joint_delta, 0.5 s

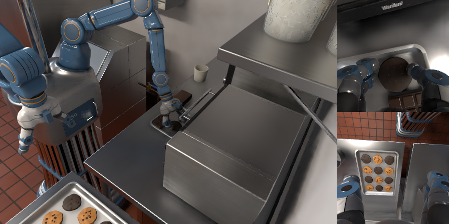R joints -3 14 -8 105 -21 61 -85, 430 -272 315, 0 0 -100, 0 100 0, 115, tips 0 -72 116, 15 70 117, -15 70 117. L joints 22 50 5 109 19 -14 32, 550 247 47, 53 -9 -84, -20 -98 -2, 50, tips 0 36 116, 15 -33 117, -15 -40 117. Torso joints 322. Camera 980 -496 853, -41 63 -66, 81 58 6

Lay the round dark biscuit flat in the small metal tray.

L516523512492485482500497t500499500i500498501m501504500
